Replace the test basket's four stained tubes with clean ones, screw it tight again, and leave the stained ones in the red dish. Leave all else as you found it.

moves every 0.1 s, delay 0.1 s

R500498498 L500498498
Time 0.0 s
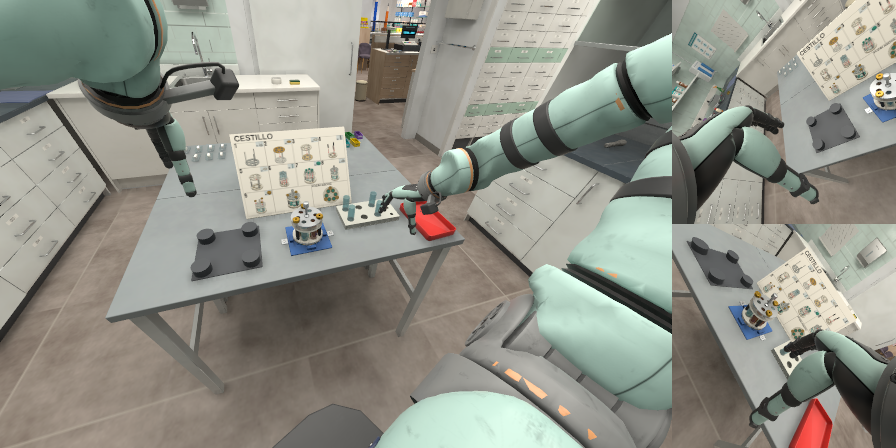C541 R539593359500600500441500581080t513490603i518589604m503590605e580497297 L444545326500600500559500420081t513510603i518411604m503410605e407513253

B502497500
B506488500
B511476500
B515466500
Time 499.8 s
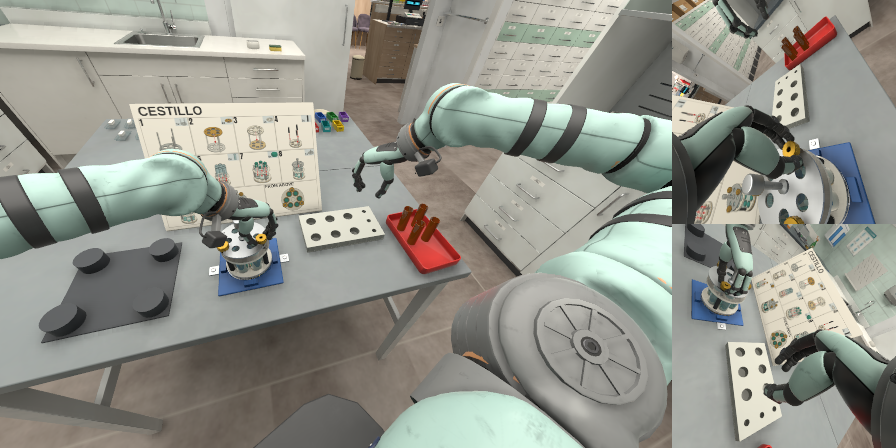C545 R523574349500600500417500555028t513519604i520560605m505559605e606528299 L468596331499600500437499422019t515476604i520444605m506445604e407539258

L501498498500450500500
L500498499501449501500
L500498499501449501500
L499498499501449501500m500501500
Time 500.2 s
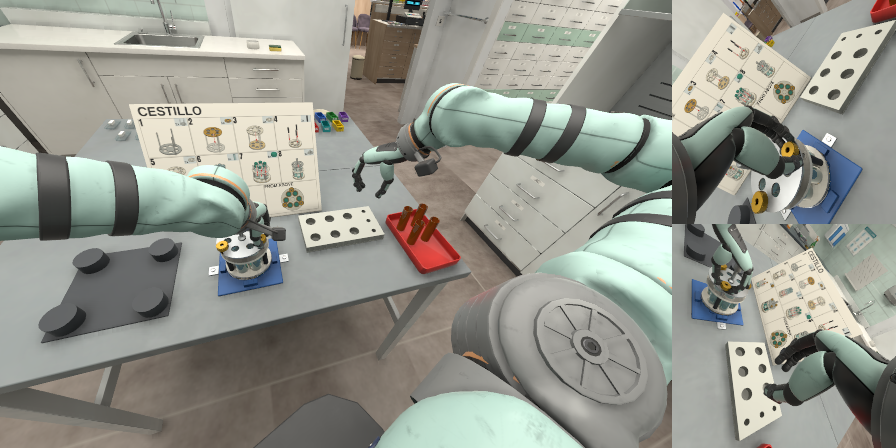C545 R523575349500600500417500555028t513519604i520560605m505559605e606528299 L468596330501600499509499400020t515476604i520444605m506444605e420520259

L500498499501453501500e544497512
L501498498500471501500
L500498498500489501500
L499498498500498501500
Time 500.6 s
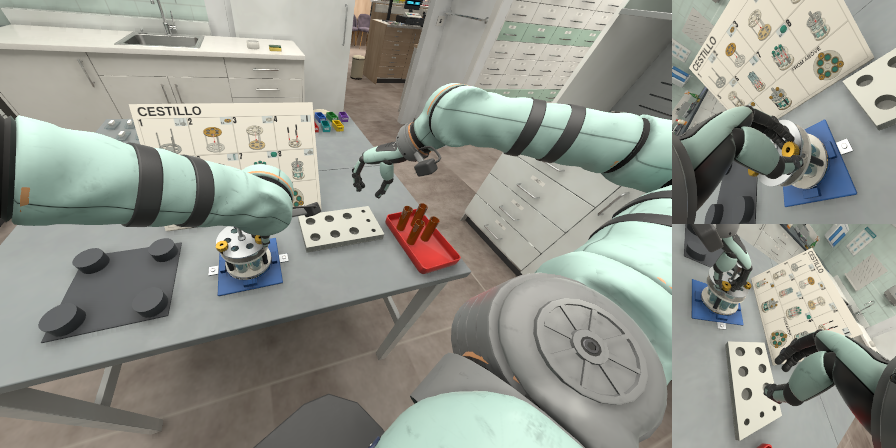C545 R523575349500600500417500555028t513519604i520560605m505559605e605528299 L468596330501600500559500419020t515476604i520444605m506444605e435516263

hold
Lt498498500i500502500m500502500
Lt498499500i500501500m499500500
L500499499t499495499i499502500m500502500
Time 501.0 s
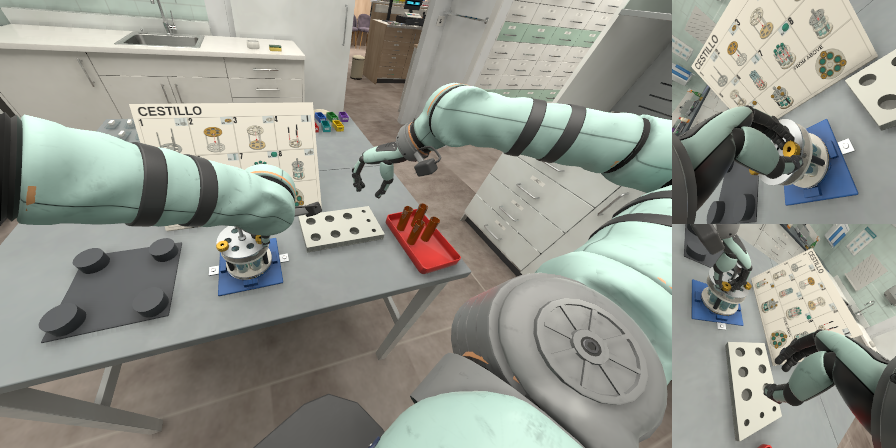C545 R523574349500600500417500555028t513519604i520560605m505559605e606528299 L468596330500600500560500420018t514476604i520445605m506445605e436516263

L500499499t500491498i499504499m500503499
L500499499500504500500t501491497m500504498
L500499499500522500500t501490497i500505498m500505498
L499499499500541500500
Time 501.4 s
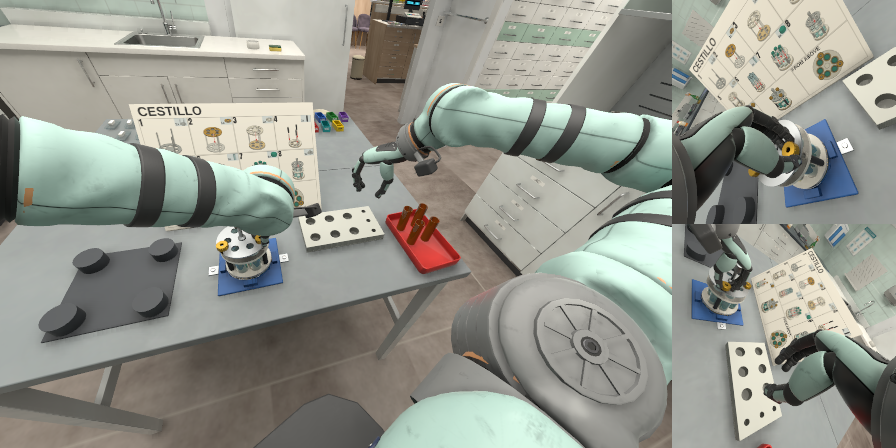C545 R523575349500600500417500555028t513519604i520560605m505559605e606528299 L468596331500600500554500416016t514474604i520446605m505446604e436516263

L499498498500549500500
L499498498500551499500
L500499498500551499500i499504499
L500498499500551499500
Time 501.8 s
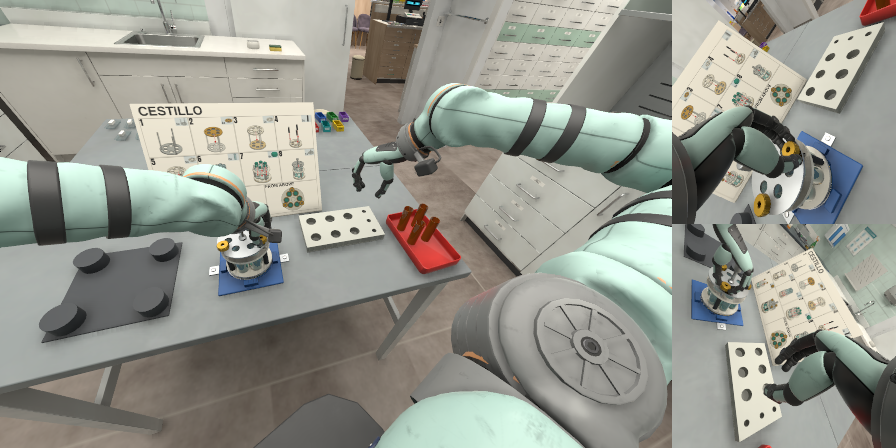C545 R523574349500600500417500555028t513519604i520560605m505559605e606528299 L468596330499600499483499401015t514474604i520446605m506446604e417523259

L500498499500551499500
L499498499501551499500
L500499499500551499500
L500499499500548499500
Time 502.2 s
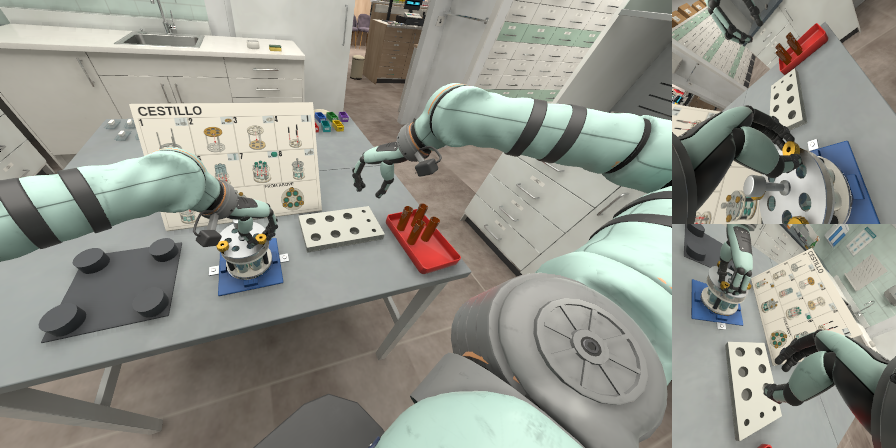C545 R523574349500600500417500555028t513519604i520560605m505559605e606528299 L468596331499600500419499441015t515474604i520446605m506446604e407542258

L501498498500530498500
L501498498500511499500
hold
hold
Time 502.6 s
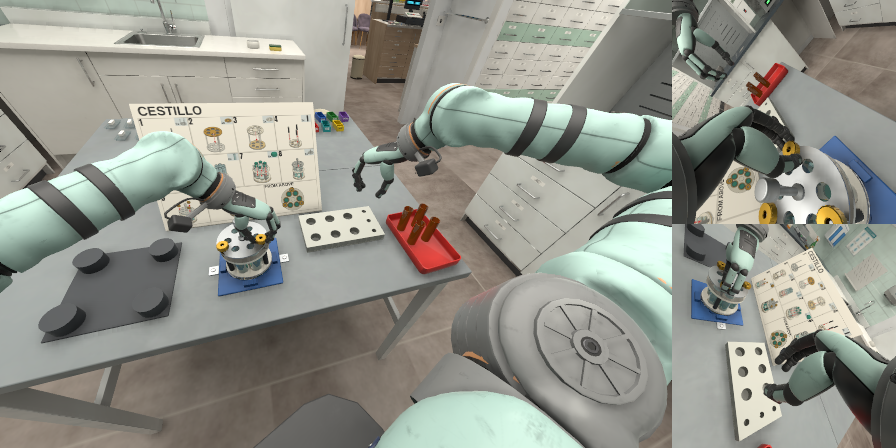C545 R523575349500600500417500555028t513519604i520560605m505559605e606528299 L468596331500600500403500474015t515474604i520446605m506447604e412552262

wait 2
L500498498500499500500t499495499i500502500m500502500
L500498498500494500500t500499500i500499500m500500501
L500498498500477501500t500501500m500499500
L500499498500459501500t500501500i500499500e483471489
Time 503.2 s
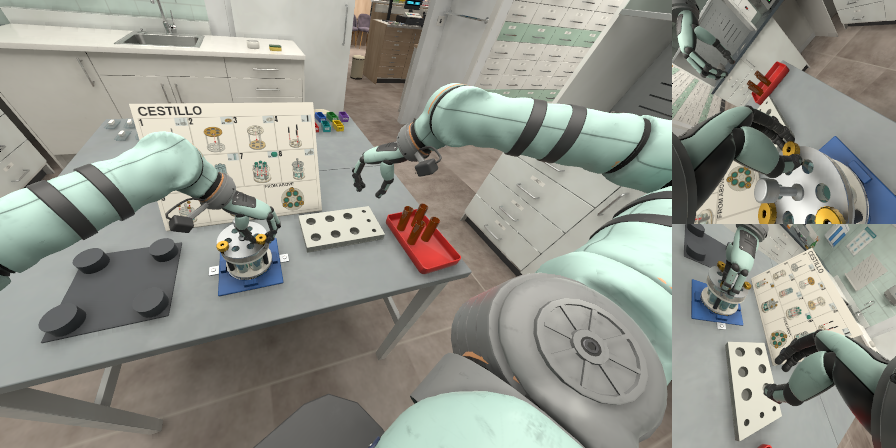C545 R523575349500600500417500555028t513519604i520560605m505559605e606528299 L468596331500600500404500470017t515475604i520446605m506446605e411551261

L500499498500451500500m500499499
L500498498501450499500
L501497498501450499500
L501498498500450500500
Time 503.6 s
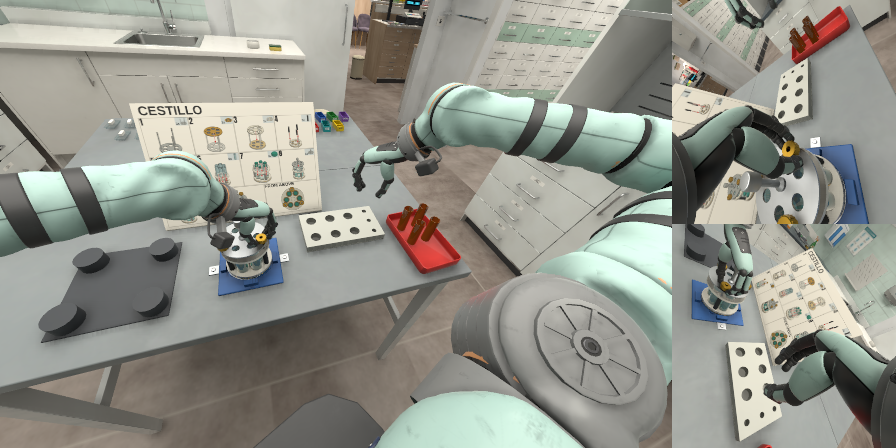C545 R523574349500600500417500555028t513519604i520560605m505559605e606528299 L468596331499600500445499417019t514476604i520444605m506445604e409533258

L500498499500449500500
L500498499501449501500
L500498499501449501500e554480511
L500497499501452501500e547493511
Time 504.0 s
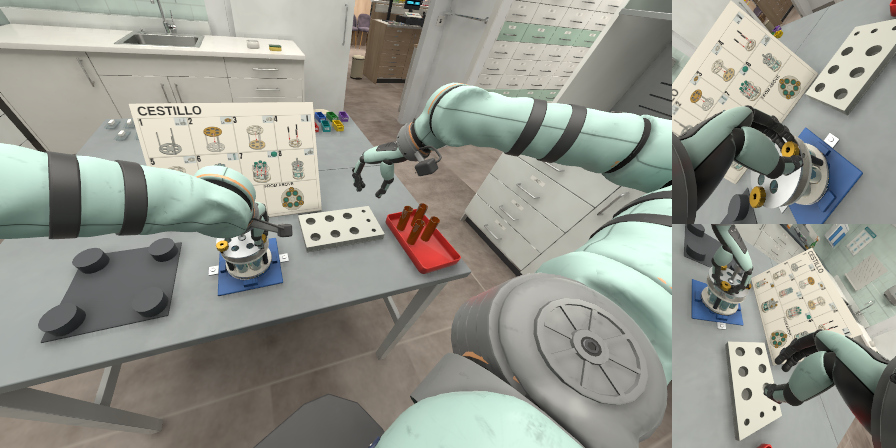C545 R523574349500600500417500555028t513519604i520560605m505559605e606528299 L468596331501600499518499402020t514476604i520444605m506444604e424518260

L500497498500471502500
L500499498500490501500
L499498499500498501500
hold
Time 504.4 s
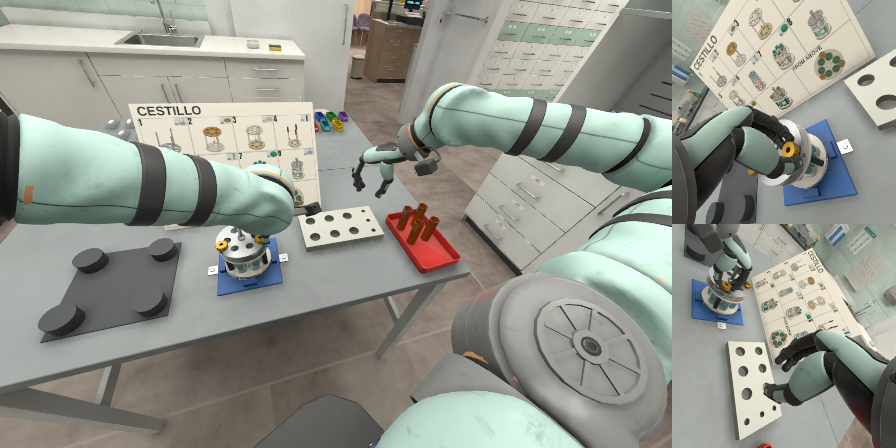C545 R523574349500600500417500555028t513519604i520560605m505559605e605528299 L468596330501600500560500420020t514477604i520444605m506444604e436516263

hold
L501499498t498500500i500502500m500501501
Li500504500m500503501
L500499499500501500500m500504501
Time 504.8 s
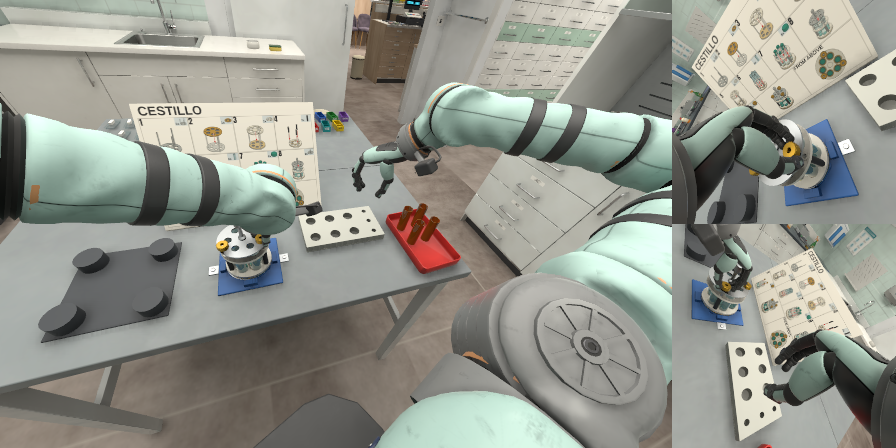C545 R523574349500600500417500555028t513519604i520560605m505559605e606528299 L468596331500600500560500420020t514477604i520445605m506445605e437516263

L500499499500505500500t500496499i499501499m500500499
L500499498500522500500t500492498i499502499m500501498
L499498498500540499500t500490498i499502499m500502498
L498498498500549499500i499503499m500504499
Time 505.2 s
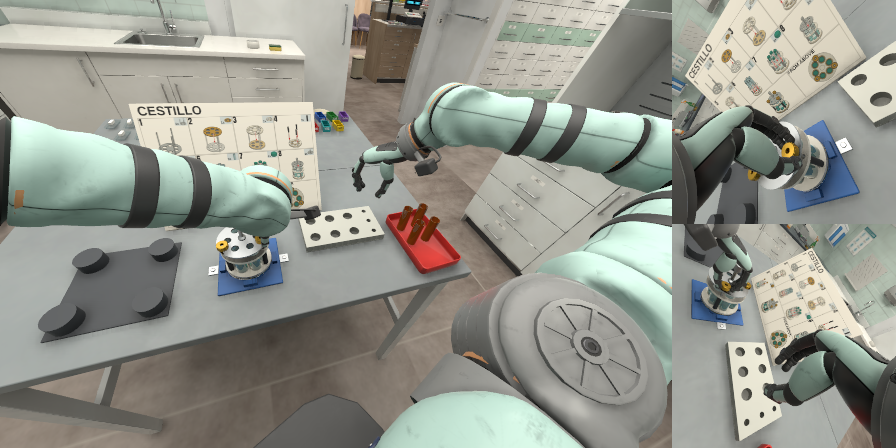C545 R523574349500600500417500555028t513519604i520560605m505559605e606528299 L468596331499600500547500412017t513476604i520447605m506445605e432516262

L498499498500551500500t500492498
L499499499500551500500t500491498i500505499m499505499
L499498499500551499500
L499498499500551499500
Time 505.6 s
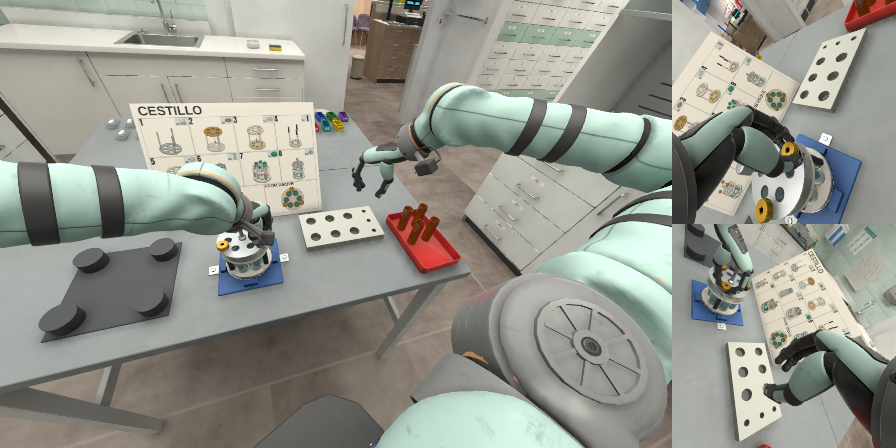C545 R523574349500600500417500555028t513519604i520560605m505559605e606528299 L468596330499600499474499404015t514474604i520447605m505446605e413526259

L498498500500551499500
L499499500500551499500
L499499499500548498500t498491497
L500499499500531498500
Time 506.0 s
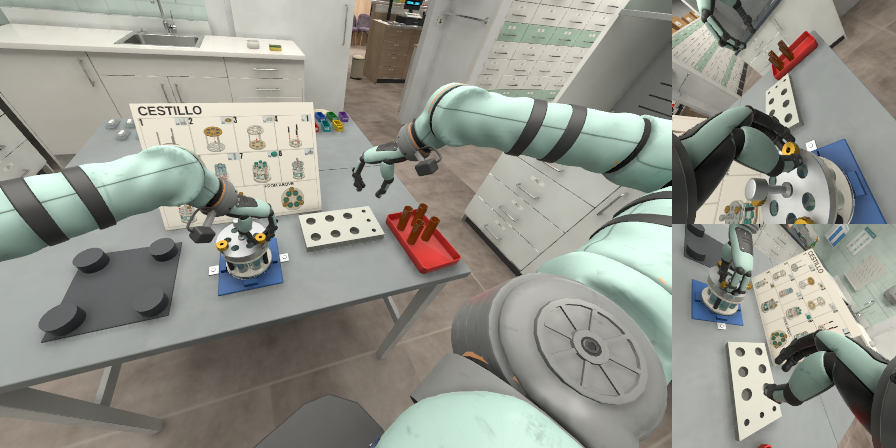C545 R523574349500600500417500555028t513519604i520560605m505559605e606528299 L468596331498600500414498449015t515474605i520447605m505447605e408546260

hold
hold
Lt497491497
hold
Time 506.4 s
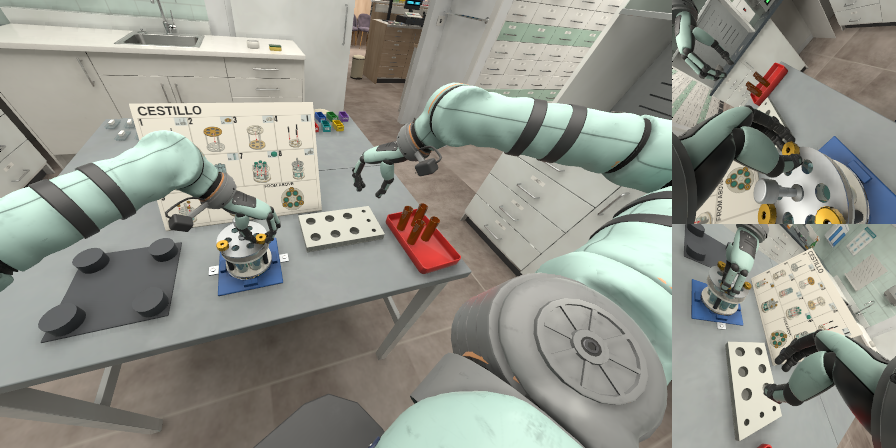C545 R523574349500600500417500555028t513519604i520560605m505559605e606528299 L468596331500600500403500474015t515474604i520447605m505447605e412551262

Lt497493498i499503499m500503499
L500498499500499500500t500498500i500501500m500501500
L500498499500495500500t501501500i500499500m500499500
L500499499500477500500t500501500i500499500m500499500
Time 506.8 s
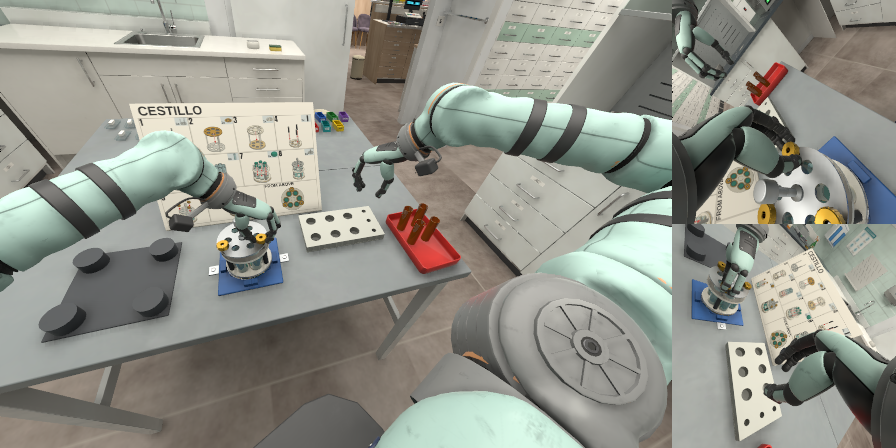C545 R523574349500600500417500555028t513519604i520560605m505559605e606528299 L468596331500600500404500473016t514475604i520447605m505447605e412551262

L500499499500459500500t500501500i500498500m500498500e482471488
L500498497501452500500t500501500i500498500m500498500
L500497497501450500500
L501497497500450500500
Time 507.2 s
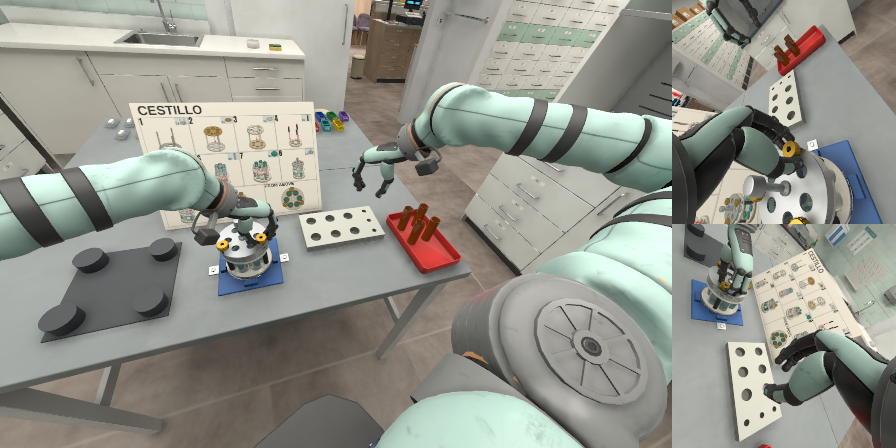C545 R523574349500600500417500555028t513519604i520560605m505559605e607528299 L468596331499600500430499429020t514477605i521445605m505445605e407539258

L502498498500450500500e532460506
L501498499500449500500t499500500
L500498500501449500500
L499498499501449501500e552482511
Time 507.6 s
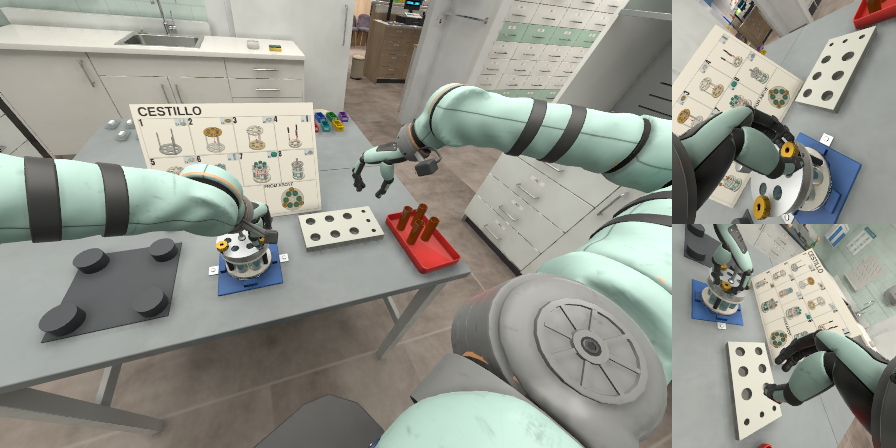C545 R523575349500600500417500555028t513519604i520560605m505559605e606528299 L468596330500600499499499400021t514477605i521444605m505444605e419520260

L500498499501452501500e545496512
L501498499500470501500m501499500
L501498498
L500499498500498501500t499500500
